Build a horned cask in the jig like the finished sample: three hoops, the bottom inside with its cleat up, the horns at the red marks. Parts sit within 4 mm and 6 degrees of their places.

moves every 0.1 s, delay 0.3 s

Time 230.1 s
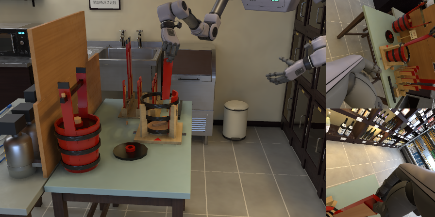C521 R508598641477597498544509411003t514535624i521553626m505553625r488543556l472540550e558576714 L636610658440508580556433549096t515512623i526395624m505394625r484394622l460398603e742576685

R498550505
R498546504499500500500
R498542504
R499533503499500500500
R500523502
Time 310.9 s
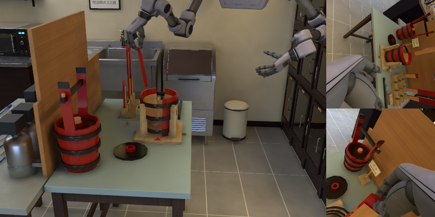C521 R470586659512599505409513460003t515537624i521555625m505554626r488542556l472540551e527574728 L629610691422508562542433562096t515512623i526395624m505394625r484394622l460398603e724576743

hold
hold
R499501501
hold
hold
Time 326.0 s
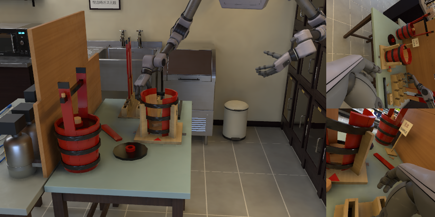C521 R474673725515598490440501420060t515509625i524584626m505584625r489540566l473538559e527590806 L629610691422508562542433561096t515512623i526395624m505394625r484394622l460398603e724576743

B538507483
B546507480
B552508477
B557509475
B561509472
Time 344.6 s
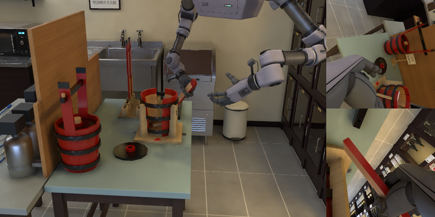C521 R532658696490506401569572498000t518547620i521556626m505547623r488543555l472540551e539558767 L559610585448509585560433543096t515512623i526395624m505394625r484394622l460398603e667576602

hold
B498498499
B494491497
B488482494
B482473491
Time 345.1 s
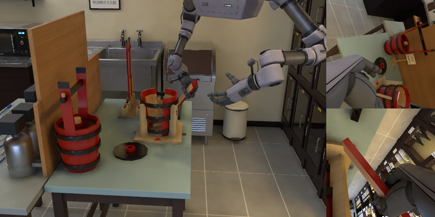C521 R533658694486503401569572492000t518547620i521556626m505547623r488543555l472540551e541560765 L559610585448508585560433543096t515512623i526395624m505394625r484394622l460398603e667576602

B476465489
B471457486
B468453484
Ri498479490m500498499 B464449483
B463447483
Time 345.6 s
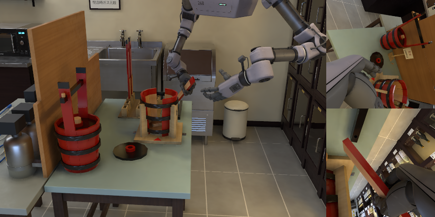C521 R529658711483503402569572490000t518547620i521556626m505547623r488543555l472540551e540560780 L552610602451509587562433541096t515512623i526395624m505394625r484394622l460398603e662576612

B464447482
B465449482
B466451483
Rt503523487i498480491 B470456485
B473461487
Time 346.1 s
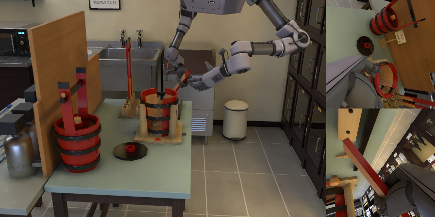C521 R525658748476503403568572486000t518547620i521556625m505547623r488543555l472540551e540560815 L540610637457509590564433537096t515512623i526395624m505394625r484394622l460398603e651576640

B478468490
B485477493
Rm500499500 B491487495
hold
hold
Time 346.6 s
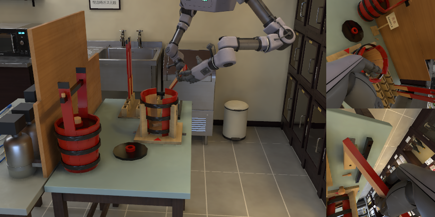C521 R523658776471504404567572483000t518548620i521556625m505547623r488543555l472540551e542560844 L533610665461508592566433534096t515512623i526395624m505394625r484394622l460398603e643576664

hold
hold
hold
hold
R489492500496502495500
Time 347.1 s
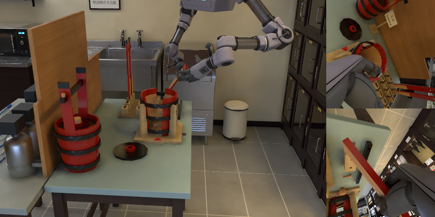C521 R523658778471503404567572482000t518548620i521556625m505548624r488543555l472540551e542560848 L532610667462508592566433534096t515512623i526395624m505394625r484394622l460398603e642576667

R478484499492504490500
R469482499490505488500
R467485499489506487500
R464486499488506487500
R465487499488506488500
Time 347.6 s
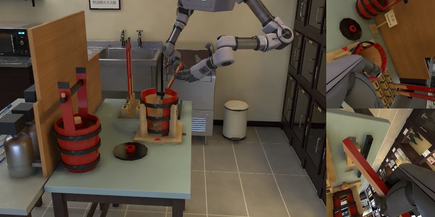C521 R516654778467500406573564474000t518548620i521556625m505548624r488543555l472540551e537559850 L532610667462508592566433534096t515512623i526395624m505394625r484394622l460398603e642576667

R465489498487506488500
R464491498487506488500
R467494498488505489500
R473497499490504492500
R484499499494503495500
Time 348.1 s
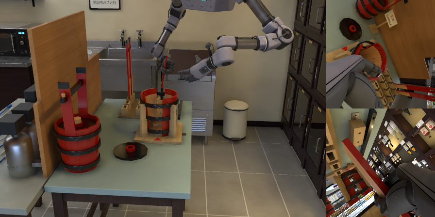C521 R496646777455489411581536454000t518548620i521556625m505548624r488543555l472540551e523564850 L532610667462508592566433534096t515512623i526395624m505394625r484394622l460398603e642576667

hold
hold
hold
hold
hold
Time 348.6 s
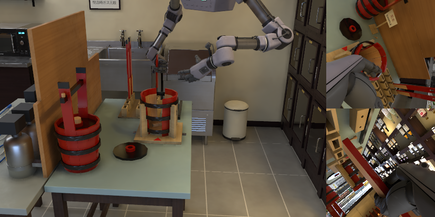C521 R487645777449484415582521447000t518548620i521556625m505548624r488543555l472540551e517569846 L532610667462508592566433534096t515512623i526395624m505394625r484394622l460398603e642576667

hold
R500500499
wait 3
R500502500 L500502500
R500509500e501509500 L500509500e500509500
R500517500e500517501 L500517500e501517499
R500519500e500520502 L500519500e501520498
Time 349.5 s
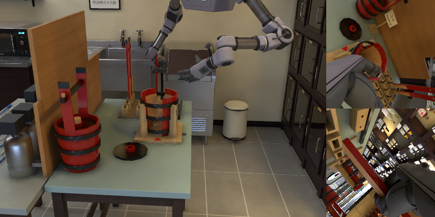C521 R487645777449484415582521447000t518548620i521556625m505548624r488543555l472540551e518569846 L532610667462508592566433534096t515512623i526395624m505394625r484394622l460398603e642576667

R500516500e500517501 L500517500e501517499
R500510500e500510501 L500510500e500510500
hold
hold
hold
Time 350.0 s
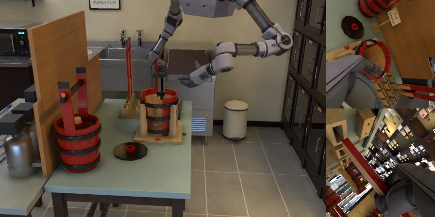C521 R487653777449484415582521447000t518548620i521556625m505548624r488543555l472540551e518577846 L532618667462508592566433534096t515512623i526395624m505394625r484394622l460398603e642584667

hold
R500503500
R500506500
R500505500499500500500
hold
R500501500
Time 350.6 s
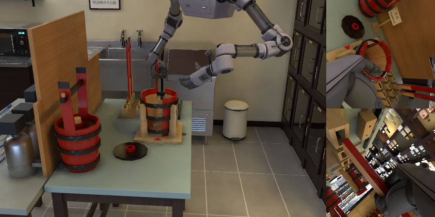C521 R487654777449484415582521447000t518548620i521556625m505548624r488543555l472540551e518579845 L532619667462508592566433534096t515512623i526395624m505394625r484394622l460398603e642585667

hold
hold
hold
R500503500
R500505500
R500505500t504524487i498479491m500499500
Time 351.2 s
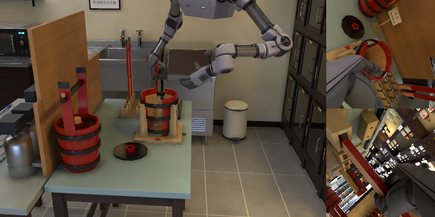C521 R487656777449483416582521447000t518548620i521556625m505548624r488543555l472540551e518580844 L532619667462508592566433534096t515512623i526395624m505394625r484394622l460398603e642585667

R500504500
R500503500
hold
R500501500
hold
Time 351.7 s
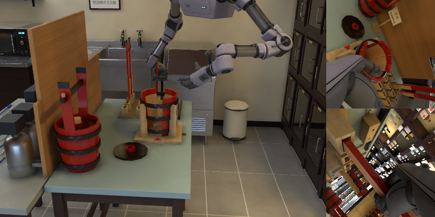C521 R487658777449483416582521447000t518548620i521556626m505548625r488544555l472540551e518582842 L532619667462508592566433534096t515512623i526395624m505394625r484394622l460398603e642585667

hold
hold
R500508500
R500515500
R500518499
R500517500
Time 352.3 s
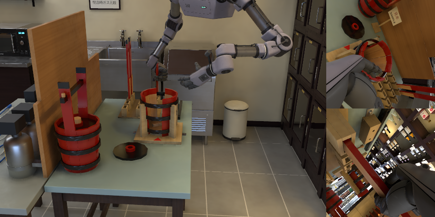C521 R487658777449483416582521447000t518548620i521556626m505548625r488544555l472540551e518583842 L532619667462508592566433534096t515512623i526395624m505394625r484394622l460398603e642585667

R500517500
R500516500
R499509500
R500503500
hold
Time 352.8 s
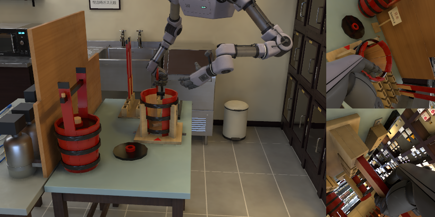C521 R487667777449483416582521447000t518548620i521556626m505548625r488544555l472540551e516591833 L532619667462508592566433534096t515512623i526395624m505394625r484394622l460398603e642585667

hold
Rt503518490i499483493
R500500501t501506497i500494498m500499500
R500499501t500499500i500501500m500501500
hold
R500498500m500502500
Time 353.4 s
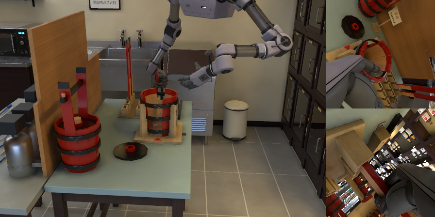C521 R487670777449483416582521447000t518548620i521556626m505548625r488544555l472540551e515592831 L532619667462508592566433534096t515512623i526395624m505394625r484394622l460398603e642585667

Rt500499500i500500499m500502500
R500498500t500497500i500502499m500504500
Rt499489502i501506500m500509501r500499502l500499502
R500499500t498483503i501508500m500515501r500499505l501498505
R500499500t498481503i501509500m500516501r500499506l501498506
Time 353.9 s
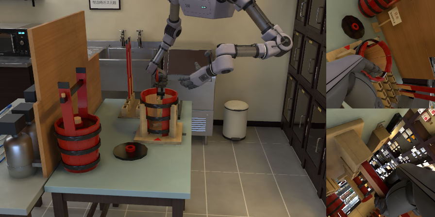C521 R487669777449484416582521447000t518546621i521558626m505549625r488543555l472540551e515592832 L532619667462508592566433534096t515512623i526395624m505394625r484394622l460398603e642585667

R500498500t498483502i501509500m500515500r500499505l500499505
Rt499485501i501510500m500513500r500499505l500500504
R500499500t499486501i501511500m500512500r500499504
R501499502t500487500i501511500m500511500r500499504
R506499510t500492500m500508500r500499502
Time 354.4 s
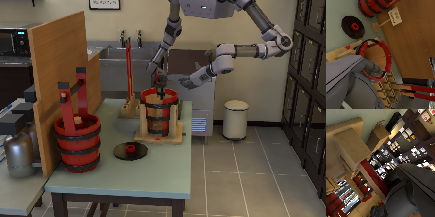C521 R487668777449483416582521447028t516526624i522569625m505568625r488542561l473538557e516591833 L532619667462508592566433534096t515512623i526395624m505394625r484394622l460398603e642585667

R512499518t500497500
R514494521
R513488521
R512482522
R513481523501500500500
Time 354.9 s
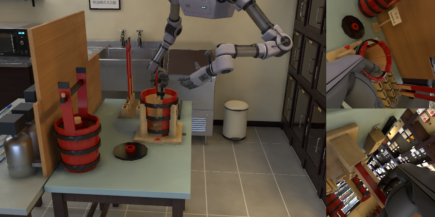C521 R489668781449484415582521447058t515510624i524583626m505583625r489540566l473538559e516590834 L532619667462508592566433534096t515512623i526395624m505394625r484394622l460398603e642585667

R514492530506500499500
R513506536510501497500
R511512535510501497500
R508512526509500498500
R504507513505500499500
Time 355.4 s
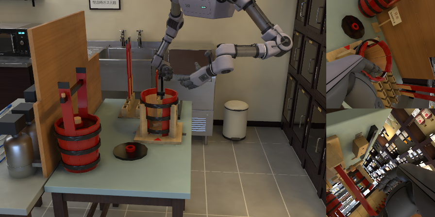C521 R496661794449488415582523447058t515510625i524583626m505583625r489540566l473538559e520580844 L532619667462508592566433534096t515512623i526395624m505394625r484394622l460398603e642585667

hold
R500500500
hold
hold
R500495500e500495500 L500495500e500495500
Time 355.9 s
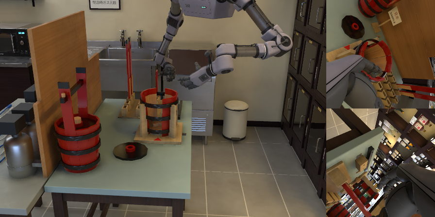C521 R500666806448500415582526450058t515510625i524583626m505583625r489540566l473538559e519578846 L532619667462508592566433534096t515512623i526395624m505394625r484394622l460398603e642585667

R500487500e500487500 L500487500e500487500
R500481500e500481500 L500482500e500481501
R500482500e500482499 L500482500e500482501
R500487500e500487499 L500486500e500486501
hold
hold
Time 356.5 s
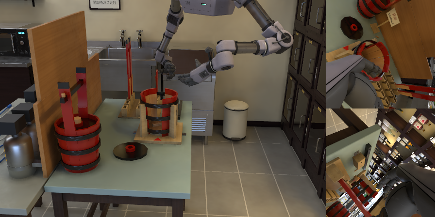C521 R500661806448500415582526450058t515510625i524583626m505583625r489540566l473538559e519573846 L532614667462508592566433534096t515512623i526395624m505394625r484394622l460398603e642580667

hold
R500499500
hold
B499501501
B493505507
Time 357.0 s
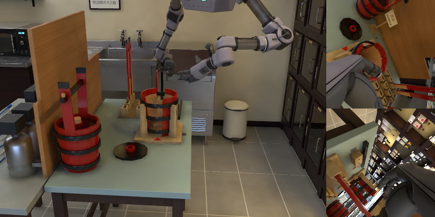C521 R500657806448500415582526450058t515510625i524583626m505583625r489540566l473538559e519570846 L532611667462509592566433534096t515512623i526395624m505394625r484394622l460398603e642577667

B481511518
B468517530
B458522539
B452525546
B448527549
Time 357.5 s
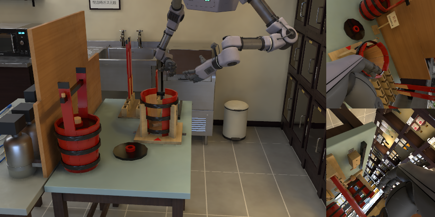C521 R503657805451500413584527453058t515510625i524583626m505583625r489540566l473538559e521569846 L541611667459509591565433536096t515512623i526395624m505394625r484394622l460398603e648577669

B448527548
B453524544
B460521538
B470516529
B482510518
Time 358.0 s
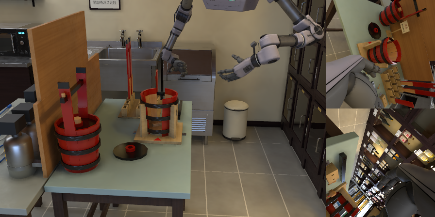C521 R524657802467500406591526468058t515510625i524583626m505583625r489540566l473538559e533569845 L585611673443509582557433547096t515512623i526395624m505394625r484394622l460398603e688576693

hold
hold
hold
hold
hold
